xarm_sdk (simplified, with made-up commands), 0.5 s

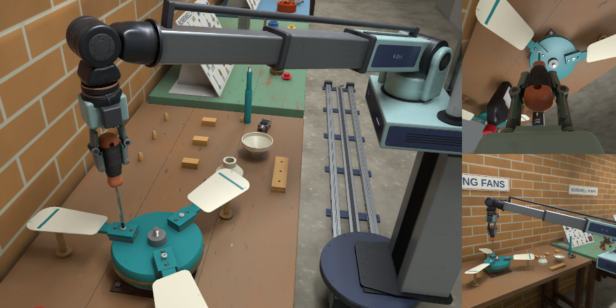R 759 684 1152, 0 0 -100, -75 -66 0, 34. Base. Camera 448 1321 1601, 11 -83 -54, -99 -14 2
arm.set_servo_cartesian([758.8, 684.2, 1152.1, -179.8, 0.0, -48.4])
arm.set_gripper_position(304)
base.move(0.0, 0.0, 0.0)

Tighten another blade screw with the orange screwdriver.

arm.set_servo_cartesian([756.9, 682.6, 1151.0, -180.3, 0.1, -90.1])
arm.set_gripper_position(223)
base.move(0.0, -0.2, 0.0)
